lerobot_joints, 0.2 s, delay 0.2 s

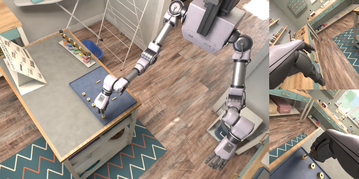R joints 44 -2 49 2 -56 -5, 715 -243 117, 0 0 -100, 100 10 0, 7, tips 15 35 124, 21 58 125, 5 58 125, -12 41 57, -27 39 53. L joints 32 28 98 28 -92 4, 592 425 292, 0 0 -100, -100 0 0, 96, tips 15 12 123, 26 -105 124, 5 -106 125, -16 -106 122, -40 -102 103. Torso joints 784. Base. Camera 1149 232 1292, -49 -30 -82, -62 78 9
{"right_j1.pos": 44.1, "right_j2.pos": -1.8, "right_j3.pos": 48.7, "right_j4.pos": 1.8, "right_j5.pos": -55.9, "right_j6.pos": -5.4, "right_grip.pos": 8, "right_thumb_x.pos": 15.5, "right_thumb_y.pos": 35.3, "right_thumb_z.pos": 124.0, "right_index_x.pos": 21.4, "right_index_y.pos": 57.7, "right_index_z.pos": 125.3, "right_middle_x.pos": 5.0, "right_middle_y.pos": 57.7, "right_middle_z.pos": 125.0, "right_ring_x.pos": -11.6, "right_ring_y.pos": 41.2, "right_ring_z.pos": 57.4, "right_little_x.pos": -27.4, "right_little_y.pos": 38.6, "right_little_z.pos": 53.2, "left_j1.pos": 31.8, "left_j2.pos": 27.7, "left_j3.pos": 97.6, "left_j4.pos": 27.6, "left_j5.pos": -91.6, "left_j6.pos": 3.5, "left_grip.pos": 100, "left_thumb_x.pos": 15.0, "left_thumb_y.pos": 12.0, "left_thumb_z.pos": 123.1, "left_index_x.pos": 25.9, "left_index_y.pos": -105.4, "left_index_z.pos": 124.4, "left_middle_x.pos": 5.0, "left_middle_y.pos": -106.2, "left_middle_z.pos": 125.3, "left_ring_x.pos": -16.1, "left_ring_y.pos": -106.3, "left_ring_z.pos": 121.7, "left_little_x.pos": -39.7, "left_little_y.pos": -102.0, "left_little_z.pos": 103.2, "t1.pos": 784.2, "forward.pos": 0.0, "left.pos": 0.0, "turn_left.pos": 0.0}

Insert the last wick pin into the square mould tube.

{"right_j1.pos": 44.9, "right_j2.pos": -1.9, "right_j3.pos": 59.5, "right_j4.pos": 1.5, "right_j5.pos": -67.5, "right_j6.pos": -4.9, "right_grip.pos": 0, "right_thumb_x.pos": 17.1, "right_thumb_y.pos": 51.6, "right_thumb_z.pos": 118.2, "right_index_x.pos": 20.3, "right_index_y.pos": 49.1, "right_index_z.pos": 122.1, "right_middle_x.pos": 5.0, "right_middle_y.pos": 49.9, "right_middle_z.pos": 121.3, "right_ring_x.pos": -11.6, "right_ring_y.pos": 42.3, "right_ring_z.pos": 56.2, "right_little_x.pos": -27.3, "right_little_y.pos": 39.3, "right_little_z.pos": 51.4, "left_j1.pos": 31.8, "left_j2.pos": 27.7, "left_j3.pos": 97.6, "left_j4.pos": 27.5, "left_j5.pos": -91.6, "left_j6.pos": 3.5, "left_grip.pos": 100, "left_thumb_x.pos": 15.0, "left_thumb_y.pos": 12.0, "left_thumb_z.pos": 123.1, "left_index_x.pos": 25.9, "left_index_y.pos": -105.4, "left_index_z.pos": 124.4, "left_middle_x.pos": 5.0, "left_middle_y.pos": -106.2, "left_middle_z.pos": 125.3, "left_ring_x.pos": -16.1, "left_ring_y.pos": -106.3, "left_ring_z.pos": 121.7, "left_little_x.pos": -39.7, "left_little_y.pos": -102.0, "left_little_z.pos": 103.2, "t1.pos": 784.2, "forward.pos": -0.1, "left.pos": -0.2, "turn_left.pos": 0.0}
